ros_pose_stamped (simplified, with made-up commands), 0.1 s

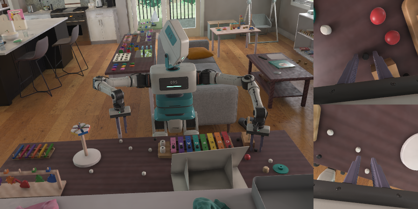R 440 -349 889, 0 0 -100, 19 -98 0, 29. L 520 485 756, 0 0 -100, -36 -93 0, 41. Base. Camera 1961 -49 1830, -89 -4 -45, -1 100 -7
right_pose: {position: {x: 0.4401, y: -0.3495, z: 0.8887}, orientation: {x: 0.995, y: 0.097, z: 0.001, w: 0.001}}
right_gripper: {position: 0.0289}
left_pose: {position: {x: 0.5205, y: 0.4849, z: 0.7564}, orientation: {x: 0.983, y: -0.181, z: 0.002, w: 0.000}}
left_gripper: {position: 0.0412}
base: {forward: 0.0000, left: 0.0000, turn_left: 0.000}

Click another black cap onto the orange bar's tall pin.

left_pose: {position: {x: 0.5203, y: 0.4850, z: 0.7565}, orientation: {x: 0.983, y: -0.181, z: -0.001, w: 0.003}}
left_gripper: {position: 0.0012}
